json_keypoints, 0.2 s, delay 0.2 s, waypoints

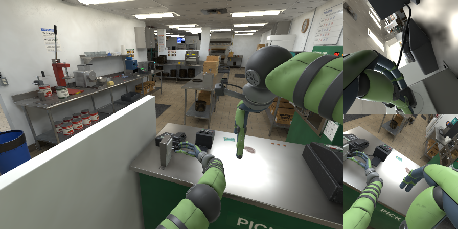R 522 -12 1396, 0 0 -100, 100 0 0, 118, tips 15 -28 141, 23 110 144, 6 110 144. L 857 283 1076, -5 100 -4, -100 -5 -7, 35, tips 15 -17 147, 23 -66 144, 6 -67 143. Camera 62 32 1659, 86 32 -39, 35 -94 0
{"right": {"points": [522.1, -12.4, 1516.2, 452.8, -12.4, 1396.3, 590.9, -12.5, 1396.0], "thumb": [15.1, -27.7, 140.8], "index": [23.2, 110.2, 143.8], "middle": [6.2, 110.4, 143.8]}, "left": {"points": [862.8, 163.4, 1081.1, 829.5, 281.7, 1074.3, 884.0, 284.6, 1077.8], "thumb": [15.5, -17.0, 147.2], "index": [23.1, -66.1, 143.8], "middle": [5.8, -67.3, 143.4]}}

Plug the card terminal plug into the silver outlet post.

{"right": {"points": [521.5, -12.4, 1516.3, 452.4, -12.4, 1396.3, 590.5, -12.4, 1396.2]}, "left": {"points": [862.6, 180.1, 1079.1, 836.3, 298.7, 1072.4, 875.8, 301.0, 1075.4], "thumb": [18.9, -37.2, 147.5], "index": [21.3, -52.4, 139.6], "middle": [5.9, -58.9, 141.1]}}
